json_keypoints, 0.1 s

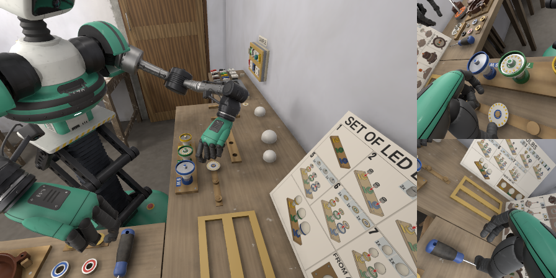R 506 -276 955, 1 0 -100, 89 45 1, 32, tips 15 23 124, 24 71 125, 6 70 125, -10 40 66, -22 39 59. L 548 99 854, -2 -1 -100, 23 97 -2, 35, tips 15 -12 111, 15 -81 112, 6 -44 74, -10 -40 66, -22 -39 59. Base. Camera 797 -351 1297, -40 71 -58, 89 46 -6
{"right": {"points": [505.0, -276.5, 1075.0, 483.0, -287.7, 954.8, 529.5, -264.5, 955.3], "thumb": [14.9, 23.4, 124.2], "index": [23.5, 70.5, 125.5], "middle": [6.4, 70.3, 125.5], "ring": [-9.9, 40.2, 65.7], "little": [-21.6, 39.2, 59.5]}, "left": {"points": [549.6, 100.1, 974.2, 554.2, 125.4, 853.7, 541.4, 71.7, 854.6], "thumb": [14.9, -12.4, 111.1], "index": [15.1, -81.3, 112.0], "middle": [6.5, -43.9, 74.4], "ring": [-10.1, -40.4, 65.6], "little": [-21.6, -39.0, 59.4]}, "base": [0.0, 0.0, 0.000]}

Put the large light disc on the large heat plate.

{"right": {"points": [504.8, -276.5, 1075.3, 482.7, -287.7, 955.0, 529.4, -264.4, 955.6], "thumb": [15.0, 23.2, 124.2], "index": [23.5, 70.6, 125.0], "middle": [6.4, 70.2, 125.5], "little": [-21.4, 39.3, 59.5]}, "left": {"points": [552.0, 100.3, 956.9, 559.6, 125.9, 836.8, 544.9, 72.9, 837.1], "thumb": [14.9, -12.9, 110.7], "index": [15.1, -80.9, 111.5], "middle": [6.5, -43.9, 73.7], "ring": [-10.2, -41.0, 64.8], "little": [-20.9, -38.9, 58.9]}}
